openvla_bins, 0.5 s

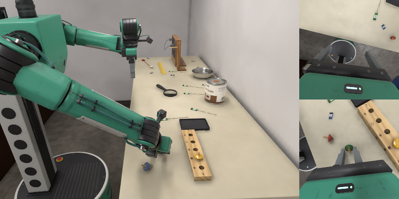R 36 188 782, 22 44 87, 95 11 -30, 27. L -84 -138 1027, 3 89 45, 9 44 -89, 110. Base. Camera 1344, -3 -89 -45

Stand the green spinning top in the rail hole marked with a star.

128 128 127 128 128 128 0 128 128 128 128 128 128 255 128 128 128
